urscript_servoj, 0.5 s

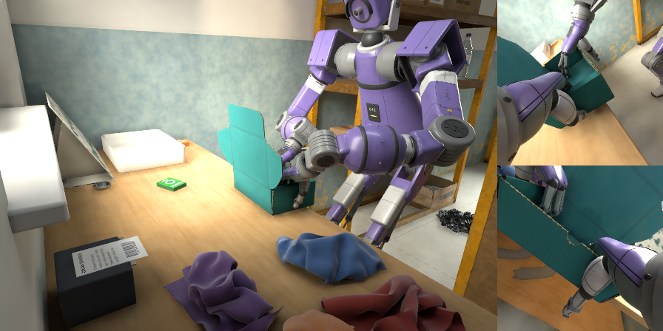R joints 47 27 -59 119 -13 -79 61, 448 -41 742, 20 -1 -98, 98 5 20, 96, tips 15 -16 121, 21 110 122, 4 110 123, -13 111 119. L joints 73 39 -53 84 91 -70 -65, 499 123 764, 0 -4 -100, 3 100 -4, 6, tips 16 -38 123, 22 -58 124, 4 -59 124, -12 -59 120. Torso joints 385. Base. Camera 1041 740 1155, -50 -80 -33, -85 53 2
servoj([0.8202, 0.4782, -1.0215, 2.0712, -0.2263, -1.3791, 1.0663]) # right
rq_move(0) # right
set_thumb([0.015, -0.016, 0.121]) # right
set_index([0.021, 0.110, 0.122]) # right
set_middle([0.004, 0.110, 0.123]) # right
set_ring([-0.013, 0.111, 0.119]) # right
servoj([1.2813, 0.6839, -0.9246, 1.4603, 1.5889, -1.2249, -1.1416]) # left
rq_move(240) # left
set_thumb([0.016, -0.038, 0.123]) # left
set_index([0.022, -0.058, 0.124]) # left
set_middle([0.004, -0.059, 0.124]) # left
set_ring([-0.012, -0.059, 0.120]) # left
set_torso([0.385])
set_base([0.000, 0.000, 0.0000])

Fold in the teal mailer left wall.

servoj([0.8260, 0.4745, -1.0147, 2.0440, -0.1669, -1.3841, 1.0524]) # right
set_index([0.022, 0.110, 0.122]) # right
set_middle([0.006, 0.094, 0.126]) # right
set_ring([-0.013, 0.111, 0.120]) # right
servoj([1.2856, 0.6699, -0.9378, 1.4452, 1.5672, -1.2256, -1.1370]) # left
rq_move(255) # left
set_thumb([0.018, -0.061, 0.112]) # left
set_index([0.021, -0.043, 0.118]) # left
set_middle([0.004, -0.051, 0.121]) # left
set_ring([-0.012, -0.057, 0.120]) # left
set_base([0.000, 0.000, 0.0002])
